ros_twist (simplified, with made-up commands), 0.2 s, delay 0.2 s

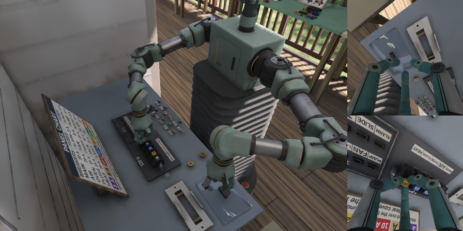R 522 10 73, 0 8 -100, -6 99 8, 12, tips 0 -12 144, 12 7 145, -14 7 145. L 402 398 160, 1 0 -100, 100 7 1, 27, tips 0 22 147, 19 -11 147, -19 -11 147. Base. Camera 726 704 901, -33 -64 -69, -89 46 -1

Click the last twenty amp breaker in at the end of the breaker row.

right_twist: {linear: {x: 0.005, y: 0.001, z: 0.031}, angular: {x: 0.00, y: 0.00, z: 0.00}}
right_gripper: {position: 0.000}
right_thumb: {thumb_x: 0.000, thumb_y: 0.000, thumb_z: 0.000}
right_index: {index_x: 0.000, index_y: 0.000, index_z: 0.000}
right_middle: {middle_x: 0.000, middle_y: 0.000, middle_z: 0.000}
left_twist: {linear: {x: 0.002, y: 0.000, z: -0.001}, angular: {x: 0.00, y: 0.00, z: 0.00}}
left_gripper: {position: 0.027}
left_thumb: {thumb_x: 0.000, thumb_y: 0.000, thumb_z: 0.000}
left_index: {index_x: 0.000, index_y: 0.000, index_z: 0.000}
left_middle: {middle_x: 0.000, middle_y: 0.000, middle_z: 0.000}
cmd_vel: {linear: {x: 0.000, y: 0.000}, angular: {z: 0.00}}
